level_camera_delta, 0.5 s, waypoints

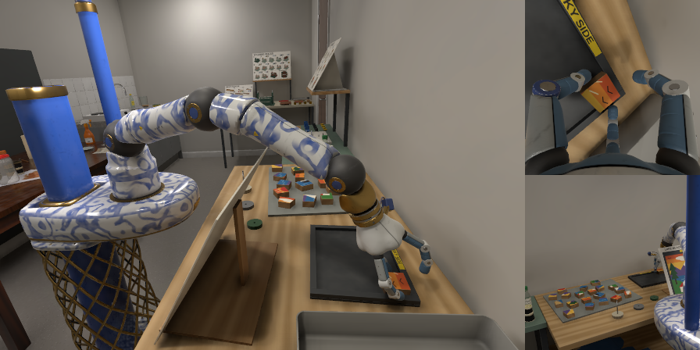R 261 407 456, 48 87 -9, 32 -27 -91, 70, tips 0 -43 147, 36 20 146, -39 23 146. Base. Camera 448, -2 35 94, 100 6 0

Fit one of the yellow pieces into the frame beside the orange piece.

R500475518500501501497t500504500i498499500m502498500 B500500500
